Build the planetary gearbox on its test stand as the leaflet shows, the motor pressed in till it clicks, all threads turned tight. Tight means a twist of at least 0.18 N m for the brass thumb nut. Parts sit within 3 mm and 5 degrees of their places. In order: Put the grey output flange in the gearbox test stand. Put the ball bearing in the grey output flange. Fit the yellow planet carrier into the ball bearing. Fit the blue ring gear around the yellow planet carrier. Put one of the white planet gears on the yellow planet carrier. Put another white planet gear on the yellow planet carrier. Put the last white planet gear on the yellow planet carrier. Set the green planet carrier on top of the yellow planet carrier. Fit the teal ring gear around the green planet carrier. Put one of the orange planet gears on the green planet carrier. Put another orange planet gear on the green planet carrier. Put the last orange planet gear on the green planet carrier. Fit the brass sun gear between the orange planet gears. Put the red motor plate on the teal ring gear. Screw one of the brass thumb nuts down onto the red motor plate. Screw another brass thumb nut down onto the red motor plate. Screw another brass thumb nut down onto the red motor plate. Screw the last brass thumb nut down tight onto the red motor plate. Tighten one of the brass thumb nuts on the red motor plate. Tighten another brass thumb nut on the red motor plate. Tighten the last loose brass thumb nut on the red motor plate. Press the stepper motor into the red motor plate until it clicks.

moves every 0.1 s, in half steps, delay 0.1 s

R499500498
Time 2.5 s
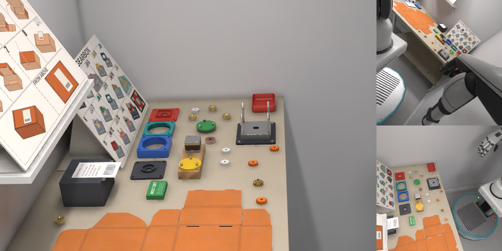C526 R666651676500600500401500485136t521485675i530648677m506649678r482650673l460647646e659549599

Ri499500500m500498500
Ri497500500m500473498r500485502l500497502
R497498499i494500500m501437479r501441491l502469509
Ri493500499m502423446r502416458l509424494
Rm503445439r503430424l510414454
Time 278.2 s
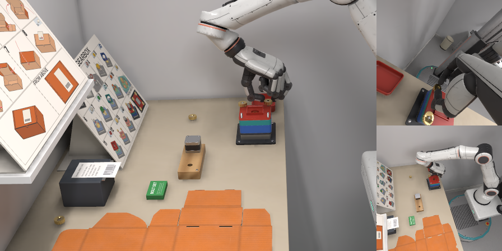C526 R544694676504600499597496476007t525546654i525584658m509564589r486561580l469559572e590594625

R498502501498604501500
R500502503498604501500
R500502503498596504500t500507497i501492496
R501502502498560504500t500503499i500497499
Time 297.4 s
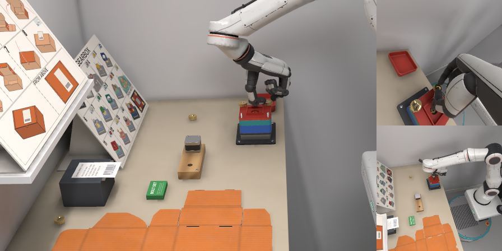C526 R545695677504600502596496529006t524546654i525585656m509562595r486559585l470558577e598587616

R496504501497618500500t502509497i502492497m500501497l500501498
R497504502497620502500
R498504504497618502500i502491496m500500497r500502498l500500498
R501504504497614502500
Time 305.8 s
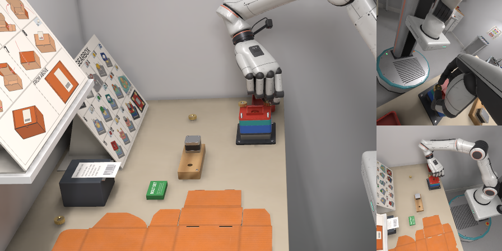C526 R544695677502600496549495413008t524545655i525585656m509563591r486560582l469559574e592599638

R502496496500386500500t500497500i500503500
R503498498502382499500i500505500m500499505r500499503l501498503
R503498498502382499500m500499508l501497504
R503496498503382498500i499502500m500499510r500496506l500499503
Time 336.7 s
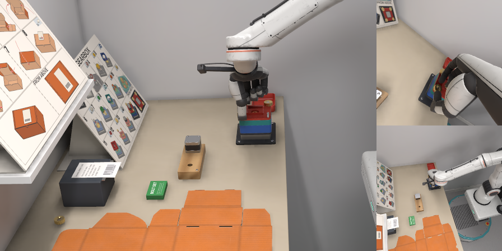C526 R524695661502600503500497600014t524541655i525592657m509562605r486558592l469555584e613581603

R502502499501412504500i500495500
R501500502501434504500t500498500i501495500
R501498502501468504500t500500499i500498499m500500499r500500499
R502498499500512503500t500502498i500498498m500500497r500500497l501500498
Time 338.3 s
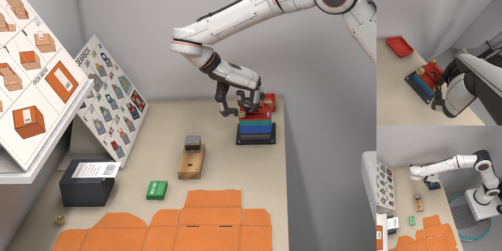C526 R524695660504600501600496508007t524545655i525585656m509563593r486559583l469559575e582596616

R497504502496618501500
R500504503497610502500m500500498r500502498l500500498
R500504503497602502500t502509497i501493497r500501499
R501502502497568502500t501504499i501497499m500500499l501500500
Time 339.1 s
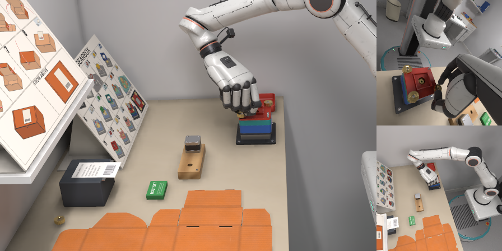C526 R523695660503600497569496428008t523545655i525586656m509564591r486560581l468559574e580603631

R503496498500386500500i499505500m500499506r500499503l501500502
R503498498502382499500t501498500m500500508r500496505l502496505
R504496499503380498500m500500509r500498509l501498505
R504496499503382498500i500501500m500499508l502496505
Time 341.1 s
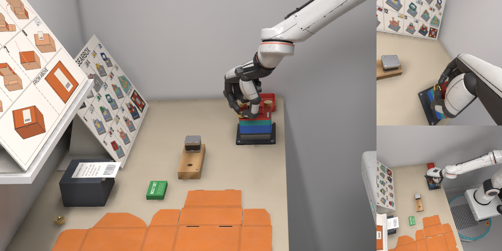C526 R524695662498600504447495584007t525545654i526585656m509562600r486557589l470556580e629579600

R502502499500540500500i500498500m500500496r500501496l500501497
R502502499499572498500t500504499i500497500m500500496r500501497l500501497
R500500497499586498500t501504499i500496500r500501497
R500502497500592497500t501506498i500496499m500501497l500501498
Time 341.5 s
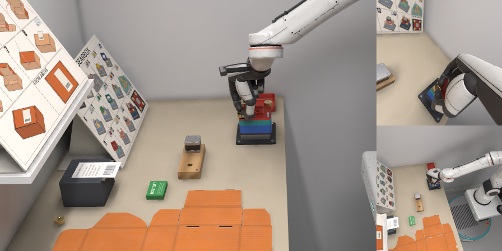C526 R524695661499600504481496598006t524546655i525585656m509562594r486558584l470557576e624580601

R499502498500594497500t502507497i501495498r499502498
R498502497499598498500t502508497i501494498
R499502498499604498500t502509497
R497502500499610498500i501493497
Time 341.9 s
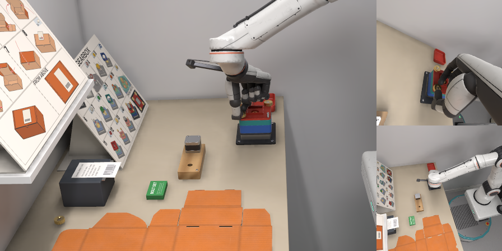C526 R525695661501600504551496586007t524545655i525584657m509563592r486560582l469558574e604584605

R497504500498614497500t502510496m500501499r500501499l500500499
R497504500496616498500
R497504500497618500500m500501498r500501498l500501498
R498504501498618501500t502509496
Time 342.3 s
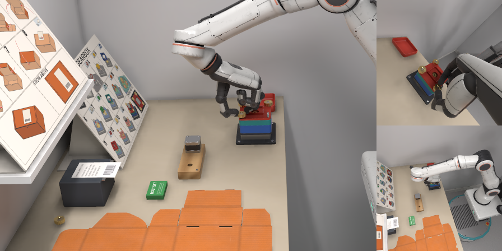C526 R524695660504600501598496517007t524546655i525584657m509564591r486560581l469558574e583595615

R498504501497618502500m500500498r500501498
R500504503497614502500
R500504503497606502500t502510496i501492497
R500502503497582502500t502506498i501496498
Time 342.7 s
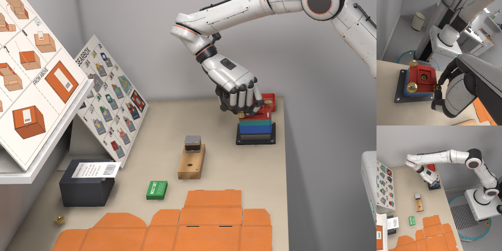C526 R523695660504600498577496436007t524546655i525584656m509564589r486561580l469559572e578603628

R501500502497542502500t500501500i500499500m500500501
R503498500498492504500t500499500i500501500r500499500
R504496499500442503500t500498500i500502500
R504494499498408501500t500497500i499503500
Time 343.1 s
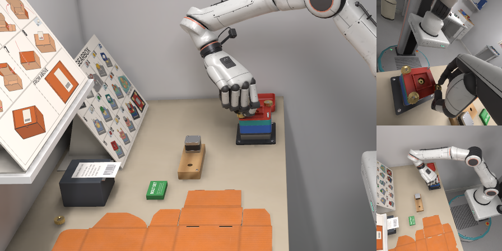C526 R523695660503600496565496424008t524545655i525585657m509564590r486561580l469559572e580603632

R503496498500390500500t500496500i499505500m500499502r500500502l500499502
R503498498502382499500i499505500m500499508r500499502
R503498498503382498500t501499500m500499508r500498508l501497507
R504496499503382498500m499500509r500498506l501499504
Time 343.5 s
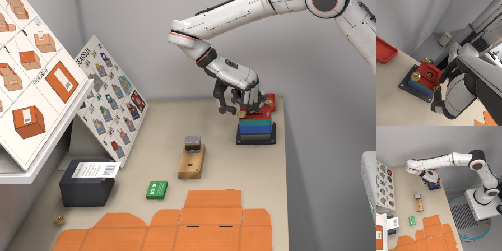C526 R524695660503600498600497496014t524541655i525591657m509563595r486560582l468558574e579600622

R504496499502382499500m499499508l501498507
R503496500503384500500r500500503l501499506
R501496502503388500500m500500503
R501496502503394500500m500500502r500500503
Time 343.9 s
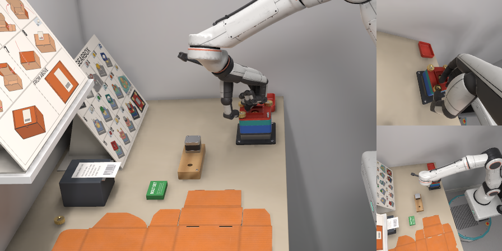C526 R524695661503600502566496575014t524542655i524592657m509561604r486558589l469556583e593589609

R503498500501398502500r500500503
R503500500501402502500l500500501
R503500500501408502500t500505500i501495500r500499503
R500502500500410503500
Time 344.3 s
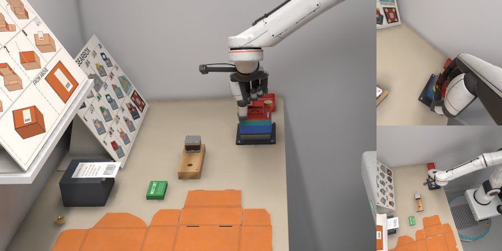C526 R524695661502600504496496600013t524542655i524592657m509561605r486558592l469556584e614581603

R500500500501414504500i501495500
R501498502501440504500t500498500i500499500m500501500
Rt500500499i500498499m500501499r500500499l501500499
R502498499500520503500t500501498i500497498m500500496r500501497l501501497
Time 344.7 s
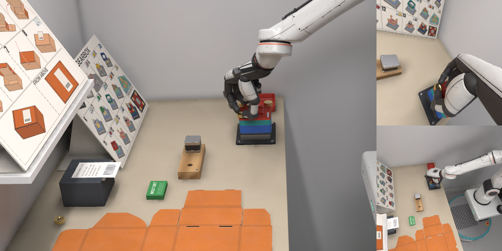C526 R524695662499600504447496585009t525544655i525587657m509562605r486557594l469556585e628579600

R502500499501560502500t500504498i500495498m500500495r500500496l501501496
R500500497501582502500t500503499m500500495r500500496
R500500497500592500500t500503500m500500496r499500496l500500497
R500500497499594498500t501504500i501496499m500500497l500501497
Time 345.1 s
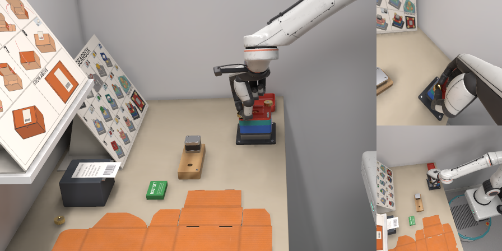C526 R524695661499600504490495599006t524546654i525585656m509562599r486557589l470556581e622580602

R499502498499598498500t501505498i501495498m500501497r500501497l500501497
R499502498499602498500t501506498i501494498m500501497r500501497l500501497
R499502498498608497500t501508497m500501497r500501497
R498502497498614497500i501494497m500500497r500501497l500500498
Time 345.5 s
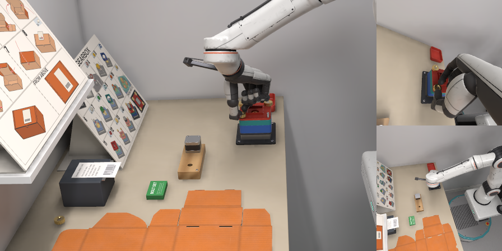C526 R524695660501600504561496579007t524545655i525585657m509563595r486558585l469558577e601585606

R497504500498618497500t501509497i501493497m500500497l501500498
R497504500497616500500t501510496i501492496r500502498l501501498
R497504500497616500500i502491496m500501498r499502498l500501498
R498504501497616500500
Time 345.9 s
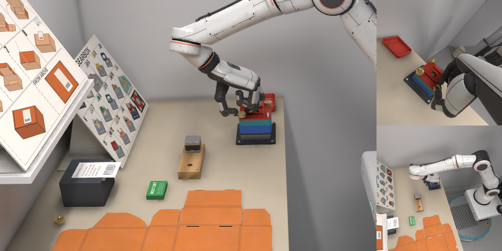C526 R524695660504600501600496504007t524546655i525585657m509563592r486560582l470558575e581597617

R498504501497616502500m500501498r499501498l500501498
R500504503497610502500
R500504503497596502500t501508497i501493497
R501502502497560502500t500503499i500498499m500500501r500500501l500499501
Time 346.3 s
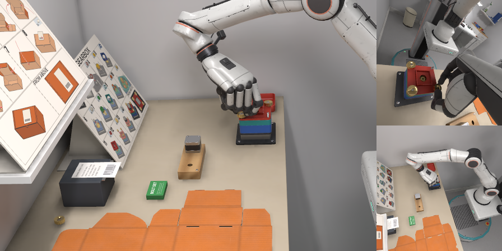C526 R523695660504600497569495428007t524546654i526585657m509564590r485561580l469560573e578604629

R503500500498514504500t500499500i500501500
R504498499498460504500t500498500
R504496499500418503500t500497500i500502500
R502494496500396500500t500496500i499505500m500499503r500499502l501500502
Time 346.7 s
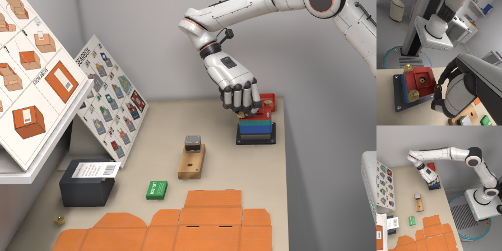C526 R523695660502600496572496431009t524545654i526586657m509564591r485560581l468559574e580603631

R502496496502386499500i499505500m500499507l500500504
R503498498503382498500m500500508r501496506l501498507
R504496499503382498500m500500508r501496506l501499505
R504496499502382499500m500499507r500497505
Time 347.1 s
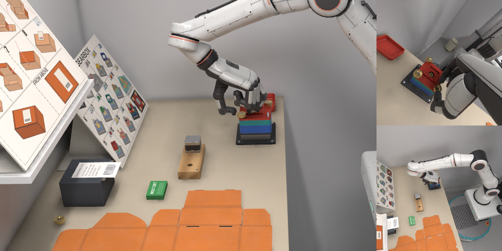C526 R524695660503600499599497509014t524541654i525591657m509563598r486557586l469557579e580599620

R503496500502382499500m500499505r500500503l501500502
R503496500503384500500r500500503l500500502
R503496500503388500500m500500502
R503498500503396500500r500500502l500499502
